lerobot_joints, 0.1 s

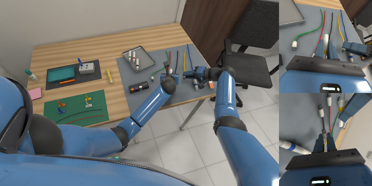R joints 2 41 45 52 -75 -8, 715 -65 61, 24 76 -61, -6 64 77, 15. L joints -26 16 87 -28 -54 -134, 675 25 79, 83 2 -56, 15 -97 18, 17. Torso joints 703. Camera 96 23 752, 50 17 -85, 32 -95 0
{"right_j1.pos": 1.8, "right_j2.pos": 41.3, "right_j3.pos": 44.7, "right_j4.pos": 52.3, "right_j5.pos": -75.0, "right_j6.pos": -7.7, "right_grip.pos": 15, "left_j1.pos": -25.5, "left_j2.pos": 16.2, "left_j3.pos": 87.1, "left_j4.pos": -27.8, "left_j5.pos": -53.8, "left_j6.pos": -134.2, "left_grip.pos": 18, "t1.pos": 702.6}

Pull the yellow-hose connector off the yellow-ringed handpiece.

{"right_j1.pos": 1.3, "right_j2.pos": 41.1, "right_j3.pos": 45.7, "right_j4.pos": 50.0, "right_j5.pos": -74.8, "right_j6.pos": -6.8, "right_grip.pos": 0, "left_j1.pos": -20.6, "left_j2.pos": 18.4, "left_j3.pos": 84.0, "left_j4.pos": -26.7, "left_j5.pos": -52.3, "left_j6.pos": -137.9, "left_grip.pos": 0, "t1.pos": 702.6}
